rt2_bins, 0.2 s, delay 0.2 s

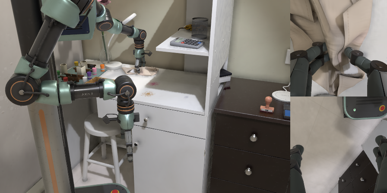R 203 -260 816, 0 0 -100, 0 100 0, 126, tips 0 -75 146, 12 74 147, -12 74 147. L 376 651 768, 0 0 -100, -53 -85 0, 19, tips 0 19 146, 12 -17 147, -12 -16 147. Base. Camera 135 -1198 1462, 13 89 -43, 99 -15 -2

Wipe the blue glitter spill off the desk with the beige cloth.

0 128 128 128 128 128 128 0 128 128 128 128 128 128 128 128 128 128 128 128 128 128 128 249 128 126 128 128 130 128 128 131 128 128 128 128
